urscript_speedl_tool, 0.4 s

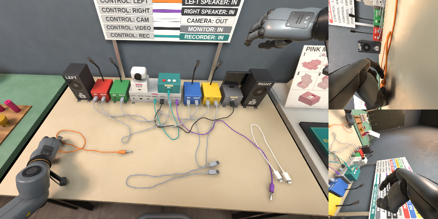R 268 207 427, 2 69 73, -93 -26 27, 11, tips 16 27 123, 25 65 125, 6 44 74, -13 41 67. L -492 595 280, -68 67 29, -19 22 -96, 10, tips 16 -28 107, 26 -66 109, 6 -44 75, -13 -40 67. Base. Head 0 50. Camera 600, 0 77 64, 100 0 0

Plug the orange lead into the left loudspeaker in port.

speedl(in_tool([0.000, 0.000, 0.000, 0.00, 0.00, 0.00]), a=5) # right
rq_move(227) # right
set_thumb([0.000, 0.000, 0.000]) # right
set_index([0.000, 0.000, 0.000]) # right
set_middle([0.000, 0.000, 0.000]) # right
set_ring([0.000, 0.000, 0.000]) # right
speedl(in_tool([0.001, 0.000, 0.002, 0.00, 0.00, 0.00]), a=5) # left
rq_move(244) # left
set_thumb([-0.001, -0.011, 0.001]) # left
set_index([-0.004, 0.015, -0.001]) # left
set_middle([0.000, 0.000, 0.000]) # left
set_ring([0.000, 0.000, 0.000]) # left
set_base([0.000, 0.000, 0.000])
set_head([0.00, 0.00])
